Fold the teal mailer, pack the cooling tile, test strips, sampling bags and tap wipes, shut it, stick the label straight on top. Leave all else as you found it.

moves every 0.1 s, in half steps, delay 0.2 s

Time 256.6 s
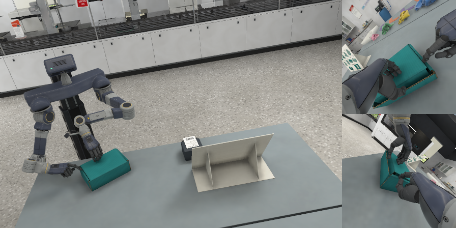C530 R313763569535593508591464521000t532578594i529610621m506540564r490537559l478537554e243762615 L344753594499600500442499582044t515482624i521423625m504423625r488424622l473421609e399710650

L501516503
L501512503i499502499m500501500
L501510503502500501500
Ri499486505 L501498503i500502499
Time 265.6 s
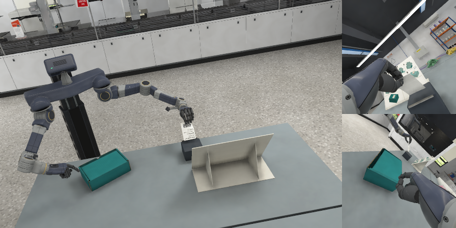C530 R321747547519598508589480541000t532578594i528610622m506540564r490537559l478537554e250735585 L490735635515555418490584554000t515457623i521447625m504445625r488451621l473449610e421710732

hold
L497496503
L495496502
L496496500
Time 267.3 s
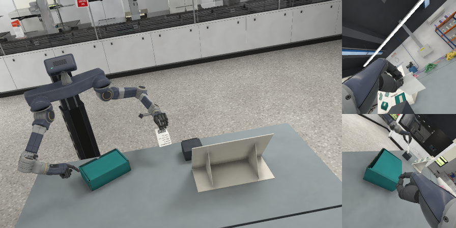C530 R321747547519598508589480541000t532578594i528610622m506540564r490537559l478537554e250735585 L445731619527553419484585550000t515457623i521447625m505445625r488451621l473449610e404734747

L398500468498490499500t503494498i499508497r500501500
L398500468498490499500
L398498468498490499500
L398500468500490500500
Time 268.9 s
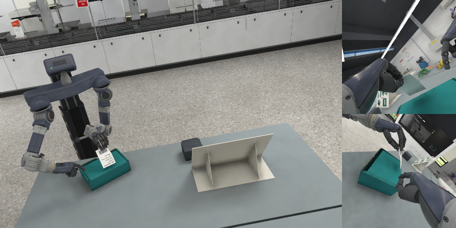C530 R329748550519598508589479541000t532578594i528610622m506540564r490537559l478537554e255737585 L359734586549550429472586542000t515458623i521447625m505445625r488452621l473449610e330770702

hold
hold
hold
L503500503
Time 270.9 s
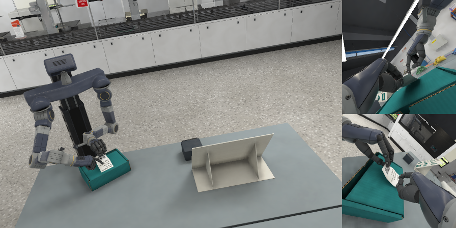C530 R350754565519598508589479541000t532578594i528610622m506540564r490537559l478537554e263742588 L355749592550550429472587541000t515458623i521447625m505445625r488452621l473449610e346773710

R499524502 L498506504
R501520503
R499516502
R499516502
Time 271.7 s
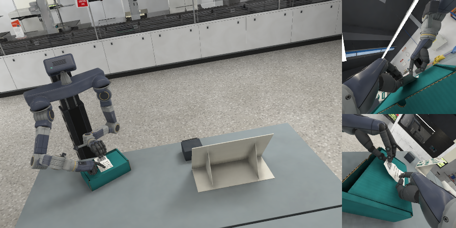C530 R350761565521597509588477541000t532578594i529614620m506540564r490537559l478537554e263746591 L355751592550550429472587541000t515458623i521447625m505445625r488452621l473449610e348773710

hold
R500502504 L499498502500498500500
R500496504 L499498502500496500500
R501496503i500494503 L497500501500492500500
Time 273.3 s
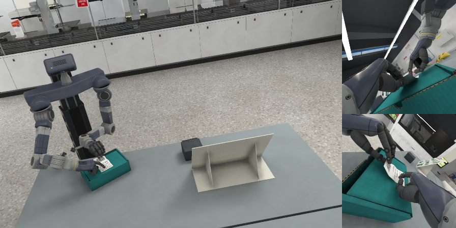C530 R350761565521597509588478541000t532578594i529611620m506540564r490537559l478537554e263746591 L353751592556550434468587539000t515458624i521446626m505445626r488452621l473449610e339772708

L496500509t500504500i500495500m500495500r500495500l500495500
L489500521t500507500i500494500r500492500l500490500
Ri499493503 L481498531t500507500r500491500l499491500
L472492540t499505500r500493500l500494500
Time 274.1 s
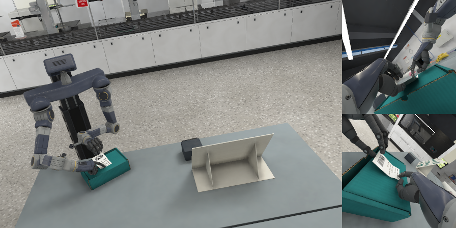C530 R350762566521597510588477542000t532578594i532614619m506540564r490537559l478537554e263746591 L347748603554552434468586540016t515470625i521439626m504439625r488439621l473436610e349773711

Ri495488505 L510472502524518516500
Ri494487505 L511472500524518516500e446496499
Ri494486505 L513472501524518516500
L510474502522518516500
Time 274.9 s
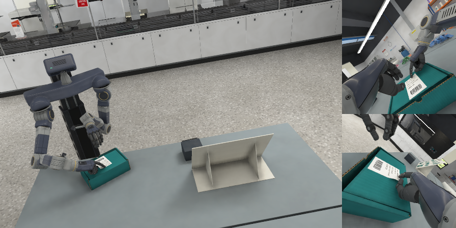C530 R350761566521597510588476542000t532578594i530613621m506540564r490537559l478537554e263746591 L349739605529577443465564568014t515468625i521439626m504439625r488439621l473436610e331771709

hold
Ri496486504
Ri497486504 L498500499
hold
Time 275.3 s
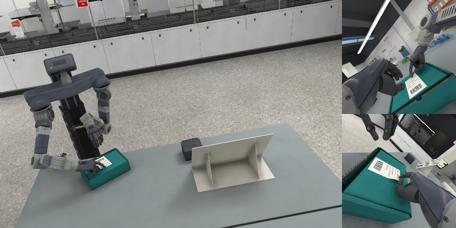C530 R350761566522597510588476542000t532578594i528611621m506540564r490537559l478537554e263746591 L349739605529577443465564568014t515468625i521439626m504439625r488439621l473436610e332771709

Ri497485504
hold
Ri497485505
L500500500
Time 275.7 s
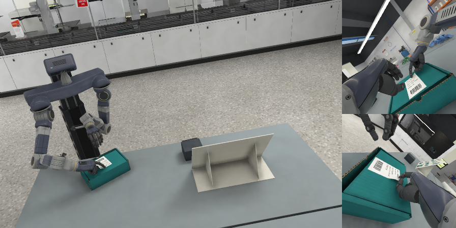C530 R350761566522597510588476542000t532578594i528611621m506540564r490537559l478537554e263746591 L349739605529577443465564568014t515468625i521439626m504439625r488439621l473436610e331771709

Ri497485505 Lt504498500i500495501m499499500
Lt527486496i502473501m499485504r499494502l499499500
Lt545469484i504444491m499452503r498479504l497492500
Lt544454469i504436480m500426489r496447497l492472497
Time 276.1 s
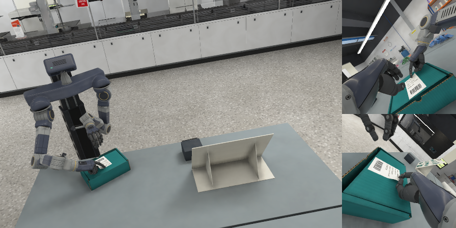C530 R350761566522597510588476542000t532578594i528611621m506540564r490537559l478537554e263746591 L349739605529577443465564568017t524465624i521430627m504435627r487437622l473436610e331771709

Lt520447458i504448472m501434479r496429478l488455486
Lt497457463m501458475l488454477
Ri497484504 Lt490475479m501482485l495473482
Lt491489491i500496495m500491491r500490491l501490492
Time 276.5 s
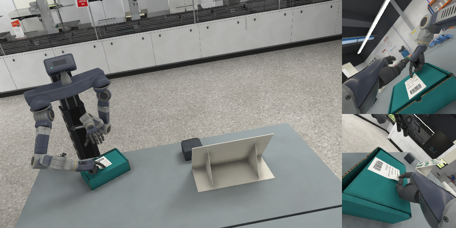C530 R350761566522597510588476542000t532578594i528611621m506540564r490537559l478537554e263746591 L349739605529577443465564568034t567407582i526361602m504356611r483366608l460391598e331771709

Lt494496499m500496496r500494494l502495495
R496506498i497484504
R496496498
R487478495498502506500 L498508499506500502500
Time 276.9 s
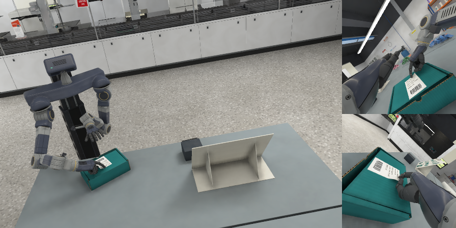C530 R350761566521597510588476542000t532578594i528610621m506540564r490537559l478537554e263746591 L349739605529577443465564568029t556396574i526357597m504347602r483355598l460378586e331771709

R471460492498504504500i499488503e481484488 L496524500517496507500
R450462494499508497500i500496501e463498500 L492534499526494511500
R429482499500512494500i502508498e449522524 L490534498528494510500
R416498500503516493500i502511498e444536540 L493534497528494510500
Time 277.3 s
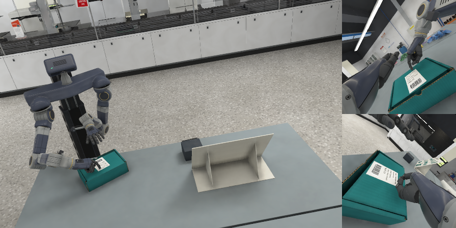C530 R344755564521597509589477538000t532578594i526595625m506540564r490537559l478537554e259744590 L348744604527584453461554574029t556396574i526357597m504347602r483355597l460378585e324768706

R415504501503518493500i502512497e448538548 L496536494528492510500
R418506500503516493500i501507498e453536550 L497536492524494510500
R418506500504516491500i501504498 L496538494520496508500
R436514502503512493500 L498546495515496506500
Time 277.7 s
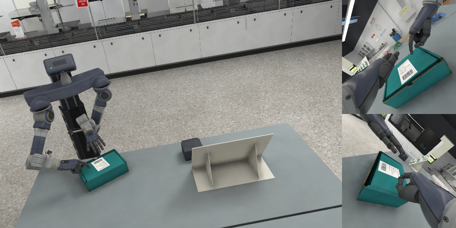C530 R325755564529596507592471526000t532578594i528608622m506540564r490537559l478537554e247753600 L346753603522594473454534582029t556396574i526357597m504347602r483355597l460378585e312762699

R471528503 L499554497
R497536503 L501546498e528520516
R503536503 L502520501500500500500e517510507
R501526503
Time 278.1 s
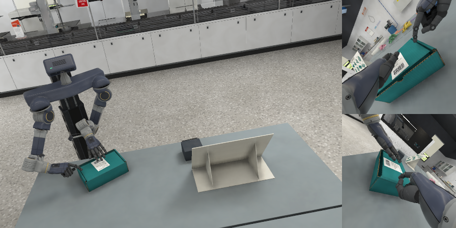C530 R317761564532594507592467521000t532578594i529610621m506540564r490537559l478537554e244758608 L346763602520596480451527583029t556396574i526357597m504347602r483355597l460378585e314763700

hold
L499500502
hold
hold
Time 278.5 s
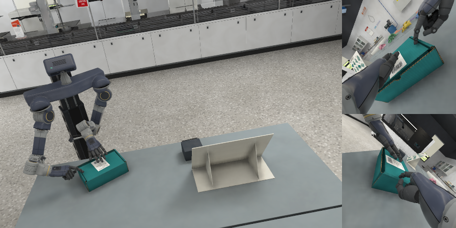C530 R317764564533594507592466521000t532578594i529613620m506540564r490537559l478537554e244759610 L345764602520596480452527583029t556396574i526357597m504347602r483355597l460378585e315763700

Ri500497502
Ri500496502
Ri499495502 L500498504
R503504503i499494503
Ri499494503
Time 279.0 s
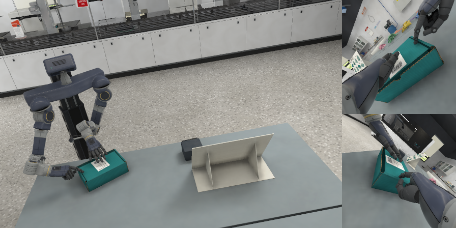C530 R317763563533594507592466521000t532578594i529613620m506540564r490537559l478537554e244759610 L345764602520596480451527583029t556396574i526357597m504347602r483355597l460378585e315763700

Ri499493503
hold
Ri499493502 L500502500
L495514491496500505500
Ri500494502 L489526485491500507500
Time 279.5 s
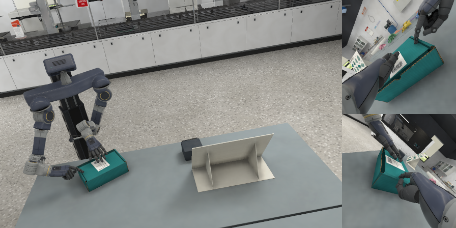C530 R317763564534594507592465521000t532578594i529612621m506540564r490537559l478537554e244759610 L345764602520596480451527583029t556396574i526357597m504347602r483355597l460378585e315763700

Ri500492503 L491528490
L497524497497500501500
L500516500
Ri499491503 L502512501
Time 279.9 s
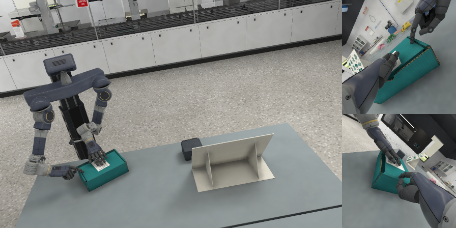C530 R317763564534594507592465521000t532578594i529612621m506540564r490537559l478537554e244759610 L344770600517596476451529582029t556396574i526357597m504346602r483355597l460378585e318765703

L507508494
Ri499491503 L510506487i500500501
L513504484m501503503r500501501
Ri500491503 L512504486i500501502m501503504
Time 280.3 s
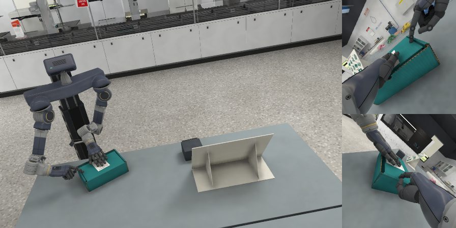C530 R317763564534594507592465521000t532578594i529611621m506540564r490537559l478537554e244759610 L344771598518595475451531581031t556396574i527356595m504345600r483354597l460378585e318765702

Ri500490503 L508504490
Li501501501m500504505
Li501500500m500503504
Ri499490503
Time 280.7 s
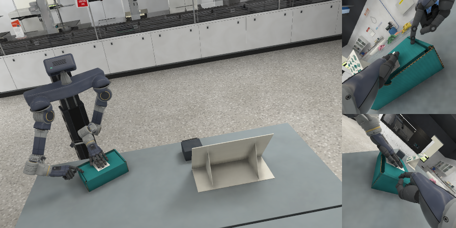C530 R317763564534594507592465521000t532578594i529611621m506540564r490537559l478537554e244759610 L346770596518595474451531581031t556396574i527356596m504345600r483355597l460378585e317765700

L503506499i500501501m500504505
L505506489i500501501m500505505r499501501
L507506479m501506506e489492474
Ri500490503 L512506486i500502502m501505504
L518506499r500501501
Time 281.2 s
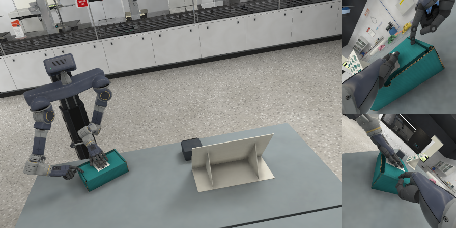C530 R317763564534594507592465521000t532578594i528610621m506540564r490537559l478537554e244759610 L346770594518595474451531581030t556396574i527356596m504345601r482355597l460378585e316764698

L518506510i500502502m501504505r501501501
Ri499489504 L511506520m500505505
L499508528i499502502m498505505
L488508534
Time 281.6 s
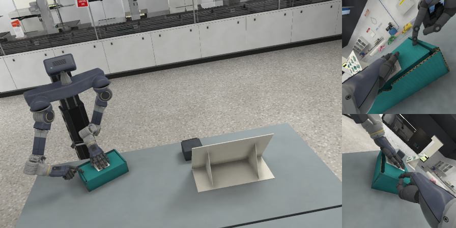C530 R317763564534594507592465520000t532578594i529611621m506540564r490537559l478537554e244759610 L349770593518595474452532582030t556396574i528356596m507346600r483355597l460378585e317765699

L478508536i499502503m498505506r500501502
Ri499488503 L470506535m498505506e515508526
L466506534i499503503
L466506534i499502502m500506507
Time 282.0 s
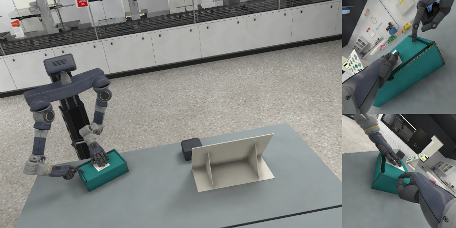C530 R317763564534594507591465521000t532578594i529610621m506540564r490537559l478537554e244759610 L345771600518595474451531581031t556396574i527356596m504345600r483354597l460378585e321767705

L472508536i500503503r500502502
L478508538m501506507
L481506540m501507508
L483506536r499501501
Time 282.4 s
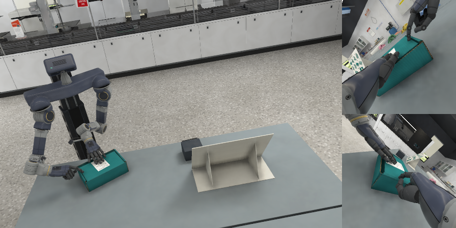C530 R317763564534594507591465521000t532578594i529610621m506540564r490537559l478537554e244759610 L339771607518595474451532581030t556396574i526356596m504345600r483355597l460378585e327769711

Ri499489504 L480508522r499502501
R499504502 L477506508i500503503m500507508
R500492500 L481494503e473494493
R500478500 L490480502r501502503e468492489
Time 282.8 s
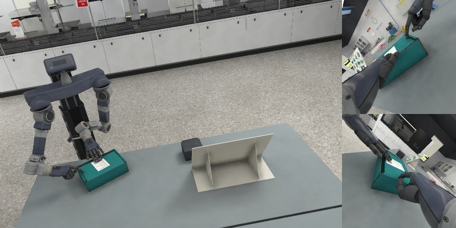C530 R317763564534594507592465520000t532578594i529610621m506540564r490537559l478537554e244759610 L335771612518595474451532581030t555396574i526357597m503346601r481355597l460378585e329770714

R499462502498500504500 L498464504i501502503m503506506r501500501e460486488
R498450504i499494501 L500456504i500498499m502505505r501498499e458482487
R500466504i500506498 L502470505i500497497m500496496
R503488503i501509497 Lm499494494
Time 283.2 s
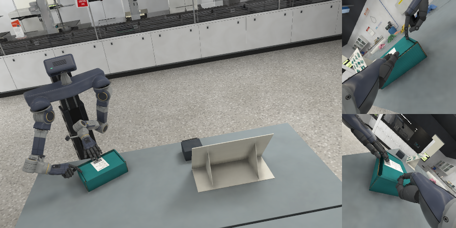C530 R317757563532594507592467521000t532578594i528599625m506540564r490537559l478537554e243756606 L333765612517596476451530582025t555396574i527359600m505353609r482357599l460378585e321767711

Ri501510497 Li500498497m499494494
Ri501506498 Li500498497
Ri500503499 Lm500499499
hold
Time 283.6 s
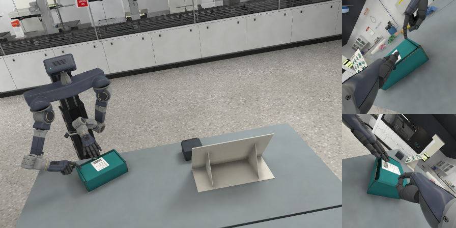C530 R317754563532595507592467521000t532578594i529608622m506540564r490537559l478537554e243756605 L334763613517596476451529582028t555396574i526358599m504347603r483355598l460378585e320767711

L498500504
hold
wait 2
R491478496 L532478496502516501500
R480456492 L567456495506530502500
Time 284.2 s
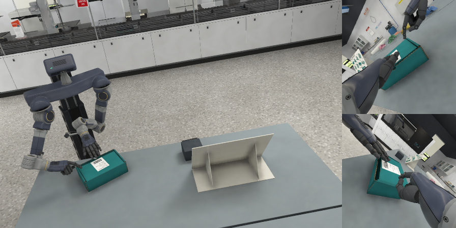C530 R317754563532595507592467521000t532578594i529610621m506540564r490537559l478537554e244756605 L333763613517596476451529582028t555396574i526359600m504346602r483355598l460378585e321767711

R472456490499504502500 L582452506506530502500
R464464492499506502500 L586456518503528503500e491492438
R457468495499510502500 L591460531504526502500e497490423
R454472496500510504500 L588464539504524502500
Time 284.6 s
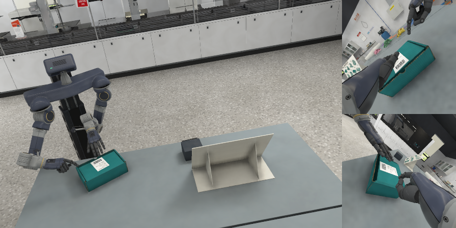C530 R312747561531595506593468519000t532578594i529610621m506540564r490537559l478537554e241752602 L347755613511597477467525591028t555396574i526359600m504346602r483355598l460378585e317765700

R458476496501508503500 L576470536502520501500e489466402
R467482497499508502500 L564476529502516501500e488454400
R470484498499508502500 L558478526503514499500e477424384
R477486499 L551480519501510498500e452382382
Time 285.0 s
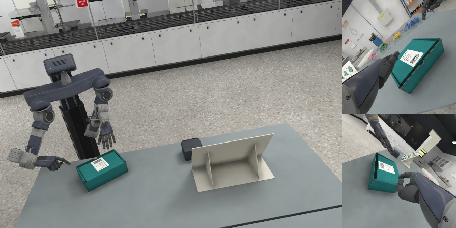C530 R303741560530595504594469512000t532578594i529610621m506540564r490537559l478537554e237750602 L365748620505597478483523596028t555396574i526359600m504346602r483355598l460378585e315757679

R485490500499502502500 L531488513501506498500e437348402
R488494502499504502500 L511498511503506499500e453378441
R490494502e487494501 Le481446479
R490492502500502500500e483490499
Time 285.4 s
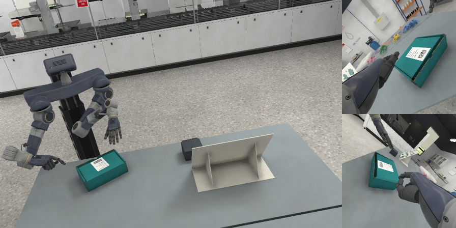C530 R298739559529596502595471509000t532578594i529610621m506540564r490537559l478537554e235750602 L374744623504597478490522597028t555396574i526359600m504346602r483355598l460378585e304730658

R490492502500502500500e485490500
R489492500499502502500e487490501
R489494500499502502500e487490501
R490494502500502500500e487494501
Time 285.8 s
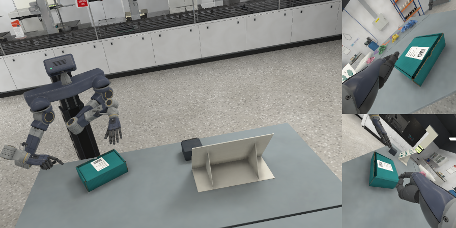C530 R295738559529596502595471507000t532578594i529610621m506540564r490537559l478537554e231747602 L374744624504598479491522597028t555396574i526359600m504346602r483355598l460378585e304729658

R495496502500502500500
hold
R501498503
hold
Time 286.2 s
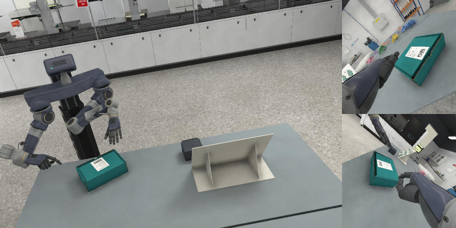C530 R294737558528596502596472506000t532578594i529610621m506540564r490537559l478537554e229747603 L374744623504598479491522597028t555396574i526359600m504346602r483355598l460378585e304729657

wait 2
Rt500498503m500500501
Rt499483517i498499501m500499514r500500505l500499502
Rt493450532i495497503m499513544r499501532l502495514
Rt488424526i493496502m499547557r497531559l499509543
Rt486436513i495497502m499558543r497564554l494544551
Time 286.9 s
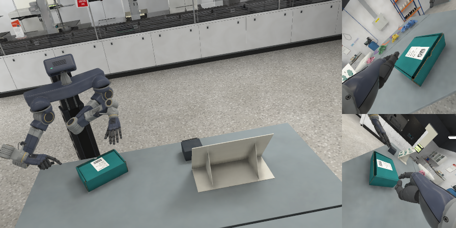C530 R294737558528596502596472506000t531560613i526609622m506539582r490535569l479535559e229747603 L374744623504598479491522597028t555396574i526359600m504346602r483355598l460378585e304729657

Rt488455498m499547517r498561529l492567532
Rm500524501l495557504
Rm500513499r500515498l499528493
Rm500508500r500509498l500510495
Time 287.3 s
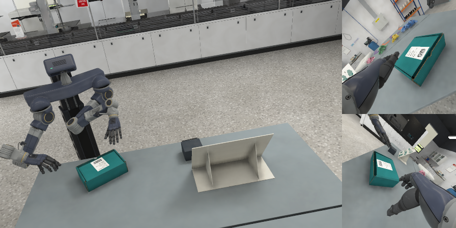C530 R294737558528596502596472506096t516491624i522606624m504599625r487598623l472594607e229747603 L374744623504598479491522597028t555396574i526359600m504346602r483355598l460378585e304729657

hold
hold
Rl500502499
hold
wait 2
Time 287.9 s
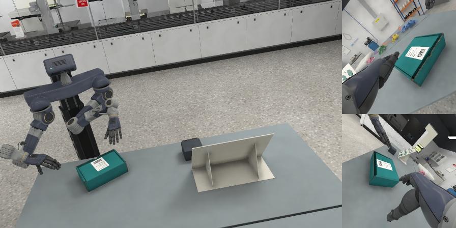C530 R294737558528596502596472506096t515488623i522606624m504607625r487607621l472603603e229747603 L374744623504598479491522597028t555396574i526359600m504346602r483355598l460378585e304729657

hold
hold
hold
hold
